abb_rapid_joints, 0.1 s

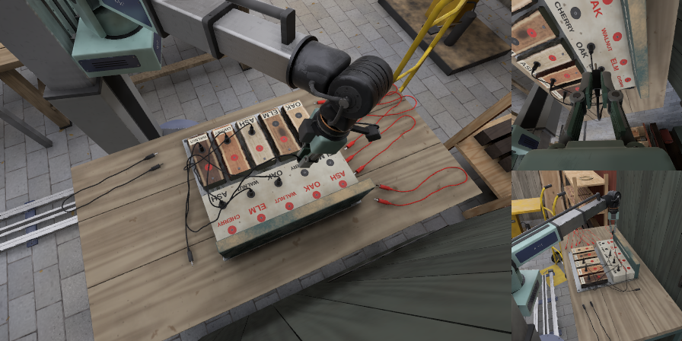R joints 48 99 153 155 -8 -107 134, 513 -561 1082, -19 1 -98, -7 -100 0, 12. Torso joints 696. Base. Camera 373 -808 1606, 5 41 -91, 99 -13 -1
MoveAbsJ [48.0,98.9,153.1,154.6,-8.2,-106.8,134.3], vmax, fine, tool0;
g_MoveTo 11.5;
Set_torso [696.4];
Set_base [0.0,0.0,0.0];

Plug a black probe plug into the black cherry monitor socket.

MoveAbsJ [42.2,94.7,162.1,163.6,-16.1,-109.2,130.1], vmax, fine, tool0;
g_MoveTo 0.0;
